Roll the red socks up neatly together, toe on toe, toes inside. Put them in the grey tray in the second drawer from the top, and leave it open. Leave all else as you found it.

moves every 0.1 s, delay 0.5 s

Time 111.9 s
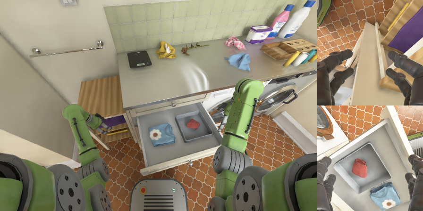C553 R592651339500600500474500403126t518426646i518574646m482574646r482426646e563614273 L411681343522595521431500572060t518538647i518462646m482462647r482538647e437636266 E500553

hold
hold
hold
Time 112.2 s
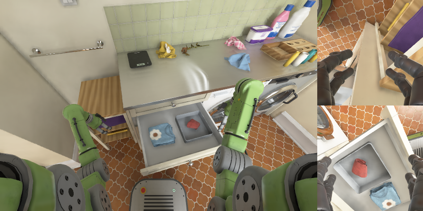C553 R592651339500600500474500403126t518426646i518574646m482574646r482426646e563614273 L411681343522595521431500572060t518538647i518462646m482462647r482538647e437636266 E500553

done
